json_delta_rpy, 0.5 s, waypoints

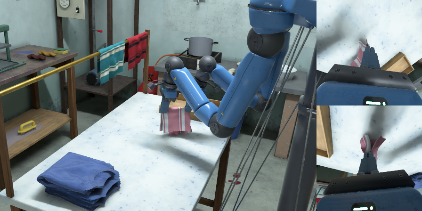R 392 -54 129, 29 7 -96, -58 81 -12, 3. L 483 16 131, 20 -12 -97, 58 -78 21, 2. Base. Camera -29 1349 759, 35 -85 -39, -92 -39 5

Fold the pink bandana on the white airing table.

{"right": {"position": {"x": -25.0, "y": -16.3, "z": -30.1}, "rotation": {"roll": -1.1, "pitch": 5.2, "yaw": 0.3}, "grip": 0.00}, "left": {"position": {"x": -25.1, "y": -16.2, "z": -30.5}, "rotation": {"roll": 2.4, "pitch": 4.7, "yaw": 0.4}, "grip": 0.00}, "base": {"forward": -0.1, "left": -0.2, "turn_left": 0.0}}
